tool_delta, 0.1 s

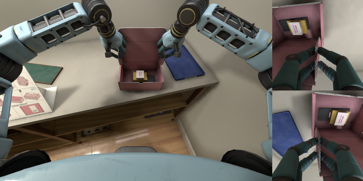R 135 353 435, -13 94 31, -99 -10 -9, 0, tips 19 -6 131, 19 8 131, -19 8 131, -19 -6 130. L -84 352 433, 13 94 31, -99 11 8, 0, tips 19 6 131, 19 -8 131, -19 -8 131, -19 6 130. Base. Head 0 58. Camera 539, 0 85 53, 100 0 0

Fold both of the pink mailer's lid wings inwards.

R504507502498492523500t500511495i500482491m500485493r500513493 L505493502502493477500t500489495i500518490m500515492r500486493 B500500500
